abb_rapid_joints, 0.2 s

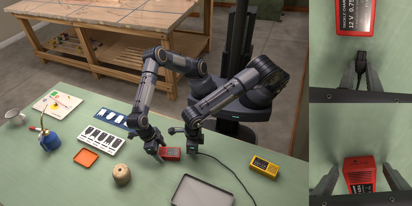R joints 10 46 7 66 -5 72 73, 573 -216 826, -9 35 -93, -97 -25 0, 80. L joints -30 60 7 63 -24 71 -33, 528 -84 829, 0 0 -100, -98 -21 0, 19. Torso joints 397. Camera 1081 78 1667, -64 -37 -67, -39 91 -13
T_ROB_R: MoveAbsJ [9.6,46.4,6.7,66.4,-5.0,72.3,73.3], vmax, fine, tool0;
T_ROB_R: g_MoveTo 80.4;
T_ROB_L: MoveAbsJ [-29.7,60.0,6.8,62.9,-24.1,70.5,-33.4], vmax, fine, tool0;
T_ROB_L: g_MoveTo 18.8;
Set_torso [397.0];

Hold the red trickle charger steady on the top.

T_ROB_R: MoveAbsJ [10.1,46.6,6.8,65.9,-4.7,72.9,72.6], vmax, fine, tool0;
T_ROB_L: MoveAbsJ [-30.4,61.4,6.4,61.1,-23.7,70.9,-31.3], vmax, fine, tool0;
T_ROB_L: g_MoveTo 0.4;
